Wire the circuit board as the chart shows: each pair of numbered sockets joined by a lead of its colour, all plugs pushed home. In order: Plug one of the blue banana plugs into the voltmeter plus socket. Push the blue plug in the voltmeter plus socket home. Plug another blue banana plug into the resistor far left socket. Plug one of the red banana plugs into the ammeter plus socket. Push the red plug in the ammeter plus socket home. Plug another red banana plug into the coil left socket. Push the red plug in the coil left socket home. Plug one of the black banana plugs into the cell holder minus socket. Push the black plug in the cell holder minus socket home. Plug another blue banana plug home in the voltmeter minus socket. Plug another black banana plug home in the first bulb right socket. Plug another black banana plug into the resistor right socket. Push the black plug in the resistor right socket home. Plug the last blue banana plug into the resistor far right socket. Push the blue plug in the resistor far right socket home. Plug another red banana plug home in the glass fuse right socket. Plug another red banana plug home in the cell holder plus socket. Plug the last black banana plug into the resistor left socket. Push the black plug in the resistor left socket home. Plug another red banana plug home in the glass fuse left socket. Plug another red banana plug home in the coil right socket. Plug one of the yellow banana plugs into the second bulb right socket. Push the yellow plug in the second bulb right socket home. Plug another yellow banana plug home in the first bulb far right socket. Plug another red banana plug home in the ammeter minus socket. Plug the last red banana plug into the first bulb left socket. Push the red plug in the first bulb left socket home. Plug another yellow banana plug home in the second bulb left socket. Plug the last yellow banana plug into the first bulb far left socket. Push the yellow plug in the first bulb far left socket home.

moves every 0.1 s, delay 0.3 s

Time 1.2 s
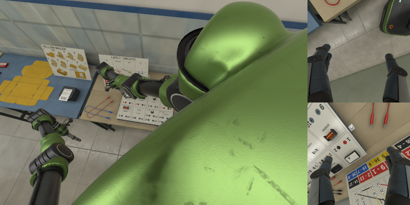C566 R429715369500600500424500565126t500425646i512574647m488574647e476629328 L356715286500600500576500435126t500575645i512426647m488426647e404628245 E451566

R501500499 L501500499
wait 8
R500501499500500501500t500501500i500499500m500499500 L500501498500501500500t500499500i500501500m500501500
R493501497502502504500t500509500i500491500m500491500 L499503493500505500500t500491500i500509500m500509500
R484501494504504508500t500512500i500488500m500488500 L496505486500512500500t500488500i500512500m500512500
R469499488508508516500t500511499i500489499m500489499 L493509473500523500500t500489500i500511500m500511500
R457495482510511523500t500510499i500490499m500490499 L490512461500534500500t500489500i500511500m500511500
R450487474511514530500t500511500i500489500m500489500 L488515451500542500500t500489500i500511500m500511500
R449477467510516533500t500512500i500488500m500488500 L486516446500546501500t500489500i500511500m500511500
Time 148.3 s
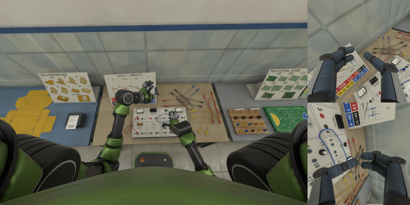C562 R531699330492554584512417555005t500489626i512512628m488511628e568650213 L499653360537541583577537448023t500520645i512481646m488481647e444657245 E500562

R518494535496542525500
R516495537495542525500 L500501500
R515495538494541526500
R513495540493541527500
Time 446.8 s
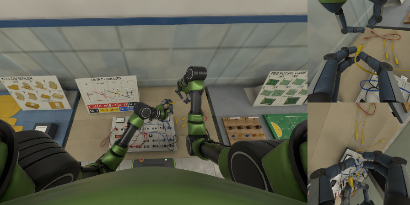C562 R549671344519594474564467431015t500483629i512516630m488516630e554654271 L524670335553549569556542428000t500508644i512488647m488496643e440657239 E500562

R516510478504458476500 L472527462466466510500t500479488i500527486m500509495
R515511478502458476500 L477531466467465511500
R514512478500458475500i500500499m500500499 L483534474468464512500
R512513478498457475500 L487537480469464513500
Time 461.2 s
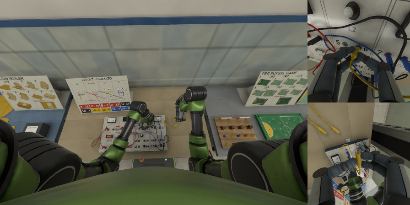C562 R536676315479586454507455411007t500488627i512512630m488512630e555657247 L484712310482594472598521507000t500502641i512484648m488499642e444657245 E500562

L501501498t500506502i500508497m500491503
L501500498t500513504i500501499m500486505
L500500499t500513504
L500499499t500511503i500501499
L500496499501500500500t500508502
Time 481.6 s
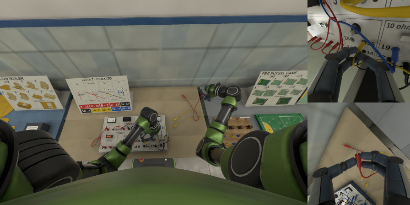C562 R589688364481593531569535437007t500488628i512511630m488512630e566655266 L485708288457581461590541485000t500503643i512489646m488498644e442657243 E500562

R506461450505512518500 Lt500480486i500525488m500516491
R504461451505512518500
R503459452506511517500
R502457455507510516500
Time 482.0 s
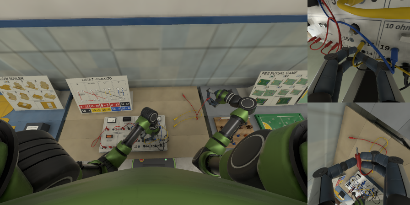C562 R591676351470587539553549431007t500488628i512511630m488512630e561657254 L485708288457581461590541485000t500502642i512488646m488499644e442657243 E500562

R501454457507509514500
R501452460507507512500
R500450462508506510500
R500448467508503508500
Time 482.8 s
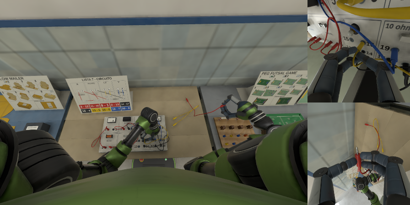C562 R592643322455566560519573434006t500488628i512511631m488512630e550657245 L485708288457581462590541485000t500502642i512488646m488500643e442657243 E500562

R498439490508486494500
R498439493507483491500
R497440495507482489500
R497447498505483489500
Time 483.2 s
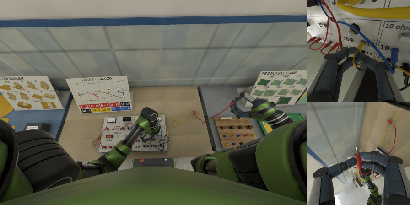C562 R592623316451561562525579443006t500488628i512511631m488512630e558657248 L485708288457581462590541485000t500502642i512488646m488500643e442657243 E500562

R497457499504486490500
R497472500502490493500
R498484500i500495498m500495497
R499493501501497499500
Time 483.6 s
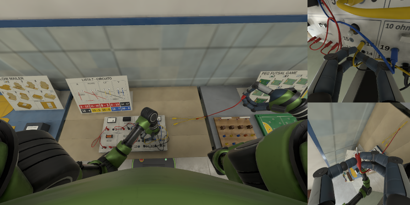C562 R591604314447562557544578455006t500488628i512511631m488512631e579654256 L485708288457581462590541485000t500502642i512488646m488500643e442657243 E500562

hold
hold
R499501500
hold
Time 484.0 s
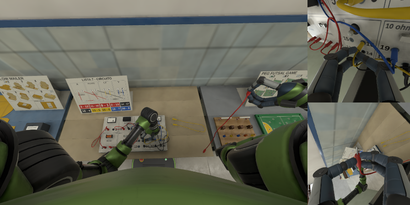C562 R591599314446564554550577460006t500488628i512511631m488512630e588650260 L485708288457581462590541485000t500502642i512488646m488500643e442657243 E500562

hold
hold
hold
R499501501
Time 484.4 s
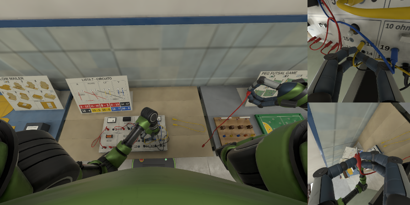C562 R591598314445564554550577460006t500488628i512511631m488512630e588650260 L485708288457581462590541485000t500502642i512488646m488500643e442657243 E500562

hold
hold
hold
hold
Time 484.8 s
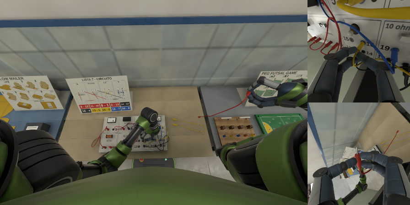C562 R591599314445564554550577460006t500488628i512511631m488512630e588650260 L485708288457581462590541485000t500502642i512488646m488500643e442657243 E500562

hold
hold
hold
hold
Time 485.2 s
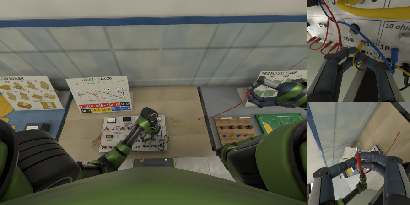C562 R591599315445564554550577460006t500488628i512511631m488512630e588650260 L485708288457581462590541485000t500502642i512488646m488500643e442657243 E500562

hold
hold
hold
hold
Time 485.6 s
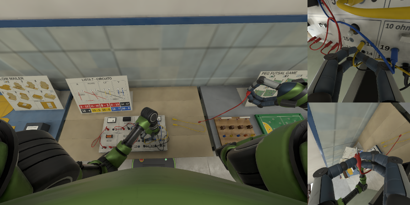C562 R591599315445564554550577460006t500488628i512511631m488512630e588650260 L485708288457581462590541485000t500502642i512488646m488500643e442657243 E500562

hold
hold
hold
hold
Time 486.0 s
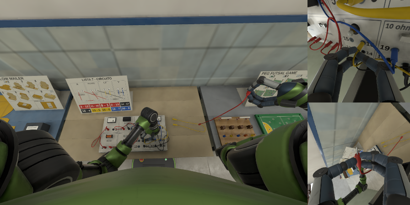C562 R591599315445564554550577460006t500488628i512511631m488512630e588650260 L485708288457581462590541485000t500502642i512488646m488500643e442657243 E500562

hold
hold
hold
hold
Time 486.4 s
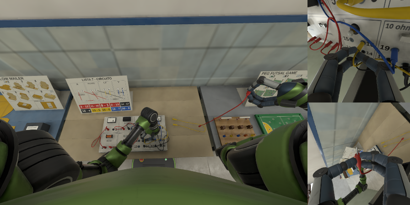C562 R591599315445564554550577460006t500488628i512511631m488512630e588650260 L485708288457581462590541485000t500502642i512488646m488500643e442657243 E500562

hold
hold
hold
hold
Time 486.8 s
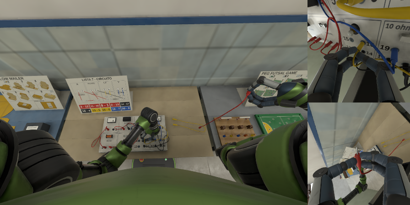C562 R591599315445564554550577460006t500488628i512511631m488512630e588650260 L485708288457581462590541485000t500502642i512488646m488500643e442657243 E500562

hold
hold
hold
hold
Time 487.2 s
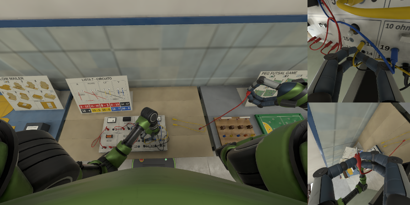C562 R591599315445564554550577460006t500488628i512511631m488512630e588650260 L485708288457581462590541485000t500502642i512488646m488500643e442657243 E500562

hold
hold
hold
hold
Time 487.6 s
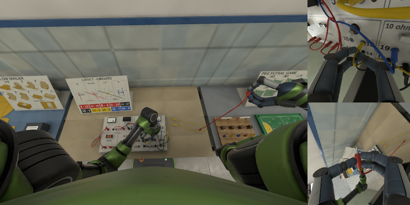C562 R591599315445564554550577460006t500488628i512511631m488512630e588650260 L485708288457581462590541485000t500502642i512488646m488500643e442657243 E500562

hold
hold
hold
hold
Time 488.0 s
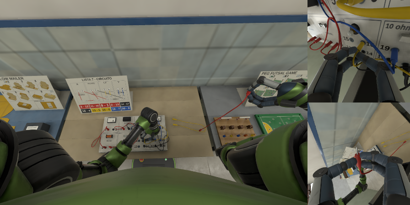C562 R591599315445564554550577460006t500488628i512511631m488512630e588650260 L485708288457581462590541485000t500502642i512488646m488500643e442657243 E500562

hold
hold
hold
hold
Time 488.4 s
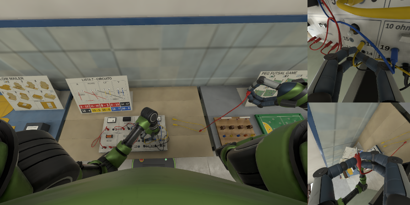C562 R591599315445564554550577460006t500488628i512511631m488512630e588650260 L485708288457581462590541485000t500502642i512488646m488500643e442657243 E500562

hold
hold
hold
hold
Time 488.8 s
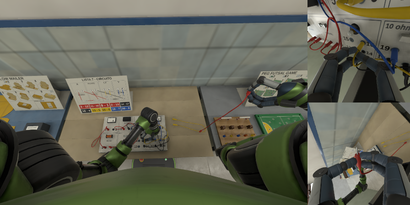C562 R591599315445564554550577460006t500488628i512511631m488512630e588650260 L485708288457581462590541485000t500502642i512488646m488500643e442657243 E500562

hold
hold
hold
hold
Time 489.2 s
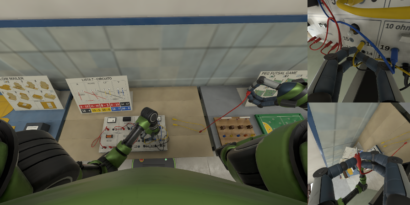C562 R591599315445564554550577460006t500488628i512511631m488512630e588650260 L485708288457581462590541485000t500502642i512488646m488500643e442657243 E500562

hold
hold
hold
hold
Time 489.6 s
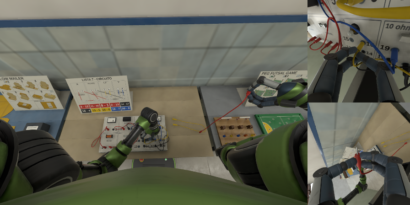C562 R591599315445564554550577460006t500488628i512511631m488512630e588650260 L485708288457581462590541485000t500502642i512488646m488500643e442657243 E500562

R496500504500499499500
R492499509500498497500
R484496518500496495500 L498507500
R478494526501495493500
R473493532501494493500 L498508500
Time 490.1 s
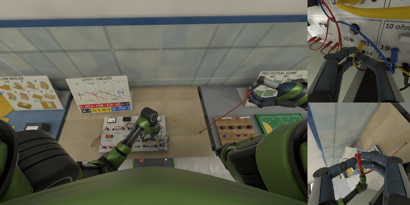C562 R591599315445564554550577460006t500488628i512511631m488512630e588650261 L485708288457581462590541485000t500502642i512488646m488500643e442657243 E500562

R469492536501494493500 L498509500
R467492537501494494500 L498510500
R466493537501494494500 L498510499
R466493536501494495500
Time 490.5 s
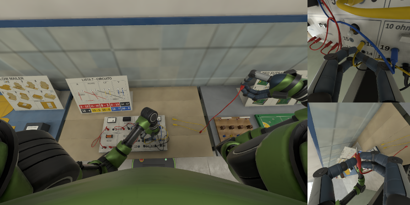C562 R585597322447567552557573463006t500488628i512511631m488512630e589649267 L485708288456581462590541485000t500502641i512488646m488500643e442657243 E500562

R465494535501494496500 L499508500
R464495535501494497500
R463497534500495497500
R463498534499495498500
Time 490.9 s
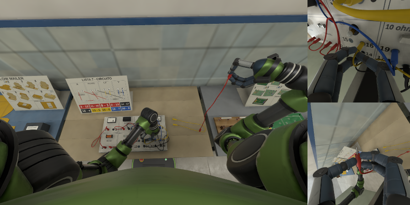C562 R575594334448571548565569468006t500488628i512511631m488512630e588646277 L485709288456581461590541485000t500502641i512488646m488500643e442657243 E500562

R462499534499496498500
R462499533499496498500
R461500532498497498500 L498508500
R461501531498497498500
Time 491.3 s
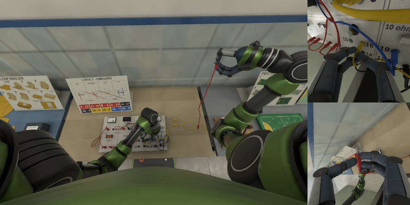C562 R563593345448572545569567472006t500488628i512511631m488512630e584643287 L485709288456581461590541485000t500502641i512487646m488500643e442657243 E500562

R460501531497497498500
R459502530497498498500
R459503530497498498500
R459503529497498498500
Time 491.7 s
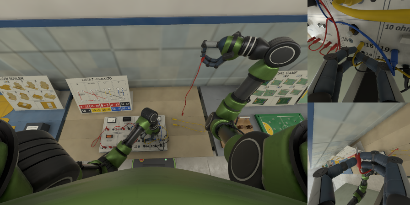C562 R551593355448575541572565474006t500488628i512511631m488512630e577641295 L485709288456581461590541485000t500502641i512487646m488500643e442657243 E500562

R458504528497498498500
R458504527496499497500
R457505526496499497500
R457506526496499496500
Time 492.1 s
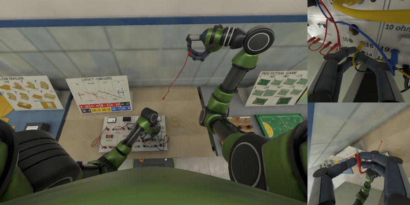C562 R539593364448577537574562474006t500488628i512511631m488512630e569638302 L485709288456581461590541485000t500502641i512487646m488500643e442657243 E500562

R457507525496499496500
R458510523495499496500
R461513519494499496500
R467521512493499497500
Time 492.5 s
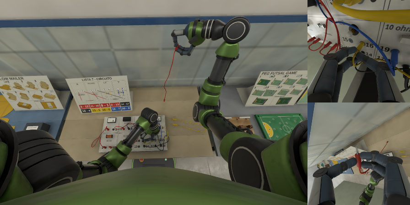C562 R524595373450581532577558472006t500488628i512511631m488512630e561635308 L485709288456581461590541485000t500502641i512487646m488500643e442657243 E500562

R474529505492499497500
R480538498491498498500
R484543492490498499500
R485545488489497499500
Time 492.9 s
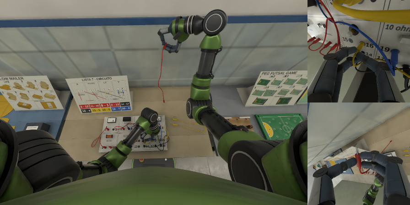C562 R511598380454585525579552469006t500488628i512511631m488512630e553632312 L485709288456581461590541485000t500502641i512487646m488500643e442657243 E500562

R485545484489497499500
R484543481490496499500
R483541479491496499500
R482539477491495499500
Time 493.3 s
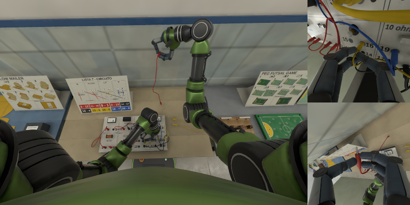C562 R505611378455588515581547466006t500488628i512511631m488512630e550635307 L485709288456581461590541485000t500502641i512487646m488500643e442657243 E500562

R481538475492495499500
R479536473492494499500
R479533472493495499500
R481528474494495499500
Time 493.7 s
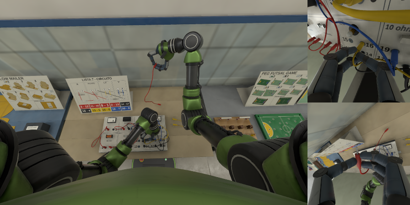C562 R500625371456590503583542465006t500488628i512511631m488512630e548640300 L485709288456581461590541485000t500502641i512487646m488500643e442657243 E500562

R485522479495496499500
R490514486
R494508492498498500500
hold
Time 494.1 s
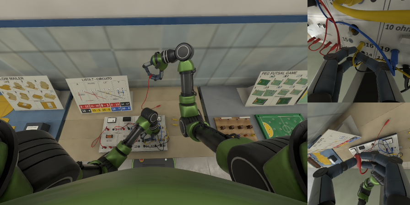C562 R493635362457590493586539466006t500488628i512511631m488512630e546645293 L485709288456581461590541485000t500502641i512487646m488500643e442657243 E500562

R499502499
hold
hold
hold
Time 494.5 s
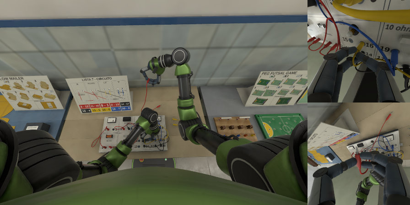C562 R491639358457590490587537468006t500488628i512511631m488512630e545646291 L485709288456581461590541485000t500502641i512487646m488500643e442657243 E500562

L499506500t500481488i500525489m500514492
L498505500t500489493i500519492m500507495
L499503500t500504501i500506498m500494501
L499502500t500515504i500496500m500484503
L499502500t500517505i500494501m500485504
L499501499t500518504i500494501m500488502
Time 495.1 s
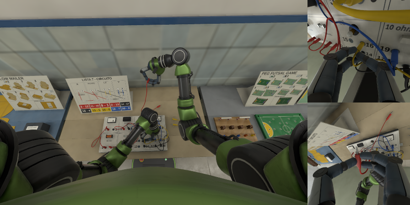C562 R491639358457590489587537468006t500488628i512511631m488512630e545646290 L485709288456581461590541485000t500502641i512488646m488499643e442657243 E500562

L500498499t500512502m500495501
R500501498 L500495499i500499500
R498505498500500498500 L500487499501501498500
R496510498499500495500 L500479500503502496500t500503500i500499500m500498500
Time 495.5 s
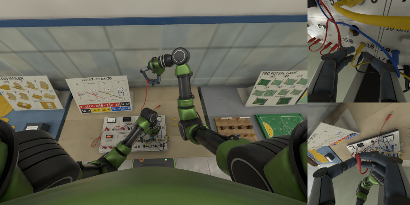C562 R491639358457590489587537468006t500488628i512511631m488512630e545646290 L485709288457581461590541485020t500520646i512482647m488484646e442657242 E500562

R491519496498501490500 L498472501508505491500t500502500
R488527495497501485500 L495468501514508485500t500499500m500498500
R484533493496501481500 L491467503521512479500t500496499
R483536491495501479500 L488467506527515476500t500495499
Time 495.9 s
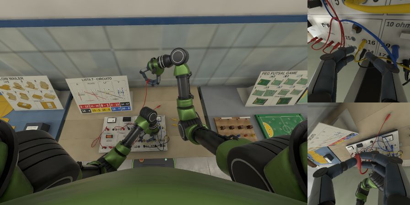C562 R490640358460591489588535468006t500488628i512511631m488512630e545646290 L485704288458583464591539484027t500525646i512481647m488482647e441657242 E500562

R482537490495501478500 L485468511531516476500
R482538489495500477500i500495497 L482468517534515477500
R482538488495499475500 L478468524537513480500
R482538487495499474500 L474468531540511484500
